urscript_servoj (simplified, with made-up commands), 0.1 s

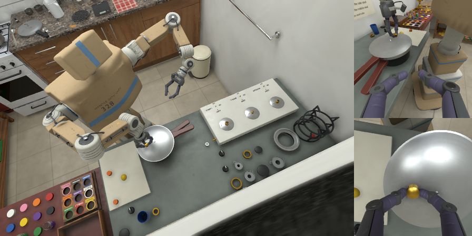R joints 107 3 -111 105 -67 10 126, 331 -79 932, 0 0 -100, 42 91 0, 20, tips 0 -19 146, 0 18 147. L joints -50 101 30 119 -33 45 132, 264 252 1005, -10 -84 -53, -99 12 0, 18, tips 0 18 146, 0 -17 147. Torso joints 526. Base. Camera 772 -217 1970, -33 33 -88, 81 59 -8
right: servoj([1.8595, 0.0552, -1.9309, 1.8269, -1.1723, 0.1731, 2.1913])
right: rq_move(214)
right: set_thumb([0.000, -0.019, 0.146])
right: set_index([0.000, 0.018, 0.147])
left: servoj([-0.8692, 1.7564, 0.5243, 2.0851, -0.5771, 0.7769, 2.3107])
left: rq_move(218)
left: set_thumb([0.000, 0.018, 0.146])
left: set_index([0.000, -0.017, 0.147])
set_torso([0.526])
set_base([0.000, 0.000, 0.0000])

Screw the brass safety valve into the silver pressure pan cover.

right: servoj([1.8566, 0.0554, -1.9275, 1.8270, -1.1770, 0.1722, 2.2174])
right: rq_move(250)
right: set_thumb([0.000, 0.013, 0.127])
right: set_index([0.000, -0.025, 0.118])
set_base([0.000, 0.000, 0.0002])
